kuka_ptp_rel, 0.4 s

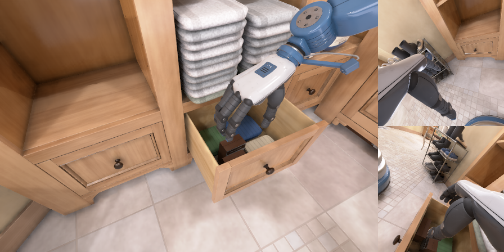R joints -28 61 -5 83 124 -42 -90, 412 -583 306, 3 17 -99, 71 69 14, 111, tips 21 0 177, 30 132 178, 6 132 178, -18 133 173, -39 134 152. L joints -10 -6 -48 134 -37 -99 28, 412 -67 566, 0 0 -100, -100 0 0, 136, tips 21 15 175, 30 -148 177, 6 -149 178, -18 -150 173, -40 -147 146. Torso joints 239. Camera 429 -221 709, 27 -59 -76, -93 -37 -5

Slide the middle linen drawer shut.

R: PTP_REL {A1 -7.48, A2 -1.52, A3 4.11, A4 5.42, A5 0.39, A6 9.11, A7 2.66}
